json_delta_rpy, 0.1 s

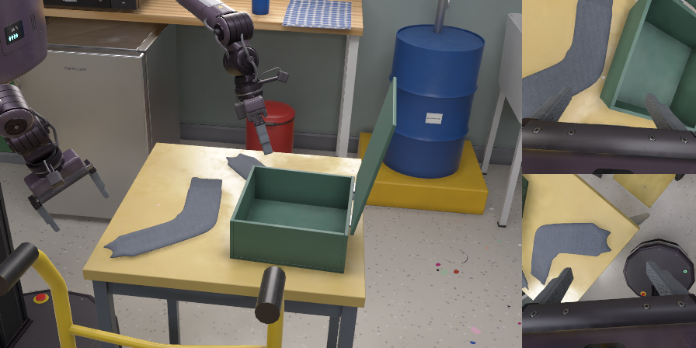R 347 -222 123, 26 27 -93, -64 -67 -37, 110. L 669 122 149, 34 -15 -93, 29 -92 25, 110. Base. Camera 947 -1239 862, -18 85 -50, 98 22 3

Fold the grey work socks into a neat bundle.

{"right": {"position": {"x": -0.1, "y": 0.4, "z": -8.2}}, "left": {"position": {"x": -0.5, "y": 0.0, "z": -8.1}}}
